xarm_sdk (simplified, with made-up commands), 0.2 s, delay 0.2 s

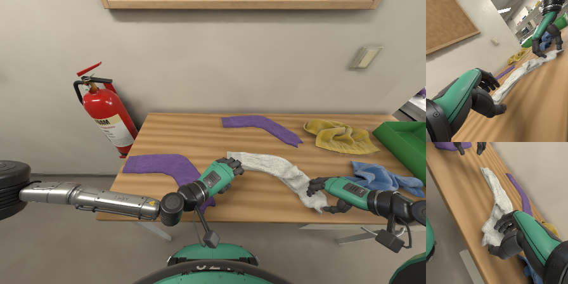R 286 -347 841, 5 2 -100, 86 51 5, 40, tips 15 20 124, 21 75 125, 4 74 125, -13 75 122, -28 77 109. L 343 -69 884, 39 -46 -79, -53 59 -61, 44, tips 15 -17 125, 21 -76 125, 4 -76 125, -13 -76 121, -28 -79 109. Base. Head 0 43. Camera 126 0 1316, 66 0 -75, 0 -100 0
right.set_servo_cartesian([286.0, -346.7, 841.2, 176.9, 0.7, 120.8])
right.set_gripper_position(354)
right.move_thumb(14.6, 19.5, 124.5)
right.move_index(21.0, 74.6, 125.2)
right.move_middle(3.9, 74.5, 125.4)
right.move_ring(-12.6, 75.2, 121.8)
right.move_little(-27.9, 77.0, 109.4)
left.set_servo_cartesian([343.0, -69.4, 884.0, -142.6, -0.7, -138.6])
left.set_gripper_position(390)
left.move_thumb(14.8, -16.9, 124.7)
left.move_index(20.5, -75.9, 125.1)
left.move_middle(4.0, -75.9, 125.0)
left.move_ring(-12.5, -76.5, 121.5)
left.move_little(-27.8, -78.5, 109.2)
base.move(0.0, 0.0, 0.0)
head.move(-0.1, 43.0)

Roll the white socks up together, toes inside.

right.set_servo_cartesian([286.0, -346.7, 837.4, 176.8, 0.7, 120.9])
right.set_gripper_position(355)
right.move_thumb(14.7, 20.1, 124.5)
right.move_index(20.9, 74.7, 125.2)
right.move_middle(3.9, 74.5, 125.3)
right.move_ring(-12.5, 74.9, 121.7)
right.move_little(-27.9, 77.2, 109.4)
left.set_servo_cartesian([343.1, -69.4, 884.0, -142.6, -0.7, -138.6])
left.set_gripper_position(389)
left.move_thumb(14.9, -17.0, 124.8)
left.move_middle(4.5, -76.4, 125.7)
left.move_little(-27.7, -78.3, 109.1)
base.move(0.2, 0.1, 0.0)
